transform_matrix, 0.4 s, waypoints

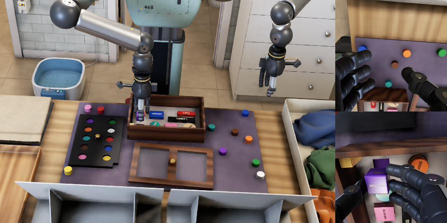R 396 -68 92, 4 1 -100, -100 2 -4, 25, tips 0 -41 145, 23 3 143, 0 2 143, -23 3 143. L 405 406 233, -1 0 -100, 100 -3 -1, 43, tips 0 24 145, 23 -35 147, 0 -36 146, -23 -30 146. Base. Camera 1822 -46 1314, -76 4 -65, 1 100 6
right matrix: -0.023 -0.999 0.043 0.396 -1.000 0.023 0.006 -0.068 -0.007 -0.043 -0.999 0.092; gripper: 0.025; thumb: 0.000 -0.041 0.145; index: 0.023 0.003 0.143; middle: 0.000 0.002 0.143; ring: -0.023 0.003 0.143
left matrix: 0.033 0.999 -0.005 0.405 0.999 -0.033 0.004 0.406 0.004 -0.006 -1.000 0.233; gripper: 0.043; thumb: 0.000 0.024 0.145; index: 0.023 -0.035 0.147; middle: 0.000 -0.036 0.146; ring: -0.023 -0.030 0.146
base: 0.000 0.000 0.000

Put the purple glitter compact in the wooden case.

right matrix: -0.023 -0.999 0.048 0.399 -1.000 0.023 0.010 -0.066 -0.011 -0.048 -0.999 0.058; gripper: 0.011; thumb: 0.000 -0.032 0.144; index: 0.023 0.002 0.143; middle: 0.000 -0.006 0.139; ring: -0.023 0.002 0.143
left matrix: 0.033 0.999 -0.005 0.405 0.999 -0.033 0.004 0.406 0.004 -0.005 -1.000 0.233
